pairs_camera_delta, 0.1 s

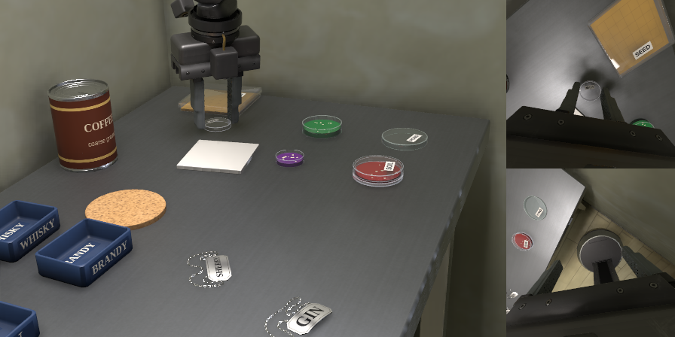R 359 -150 853, 4 91 42, 93 -18 31, 110. L -52 -74 1028, -2 84 54, 93 -18 32, 38. Camera 1204, -4 -91 -42

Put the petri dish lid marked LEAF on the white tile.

R: position x=+0 y=+0 z=+0 | L: position x=+0 y=-10 z=-13 rotation rx=-0.3 ry=+0.1 rz=+0.0 grip=-3
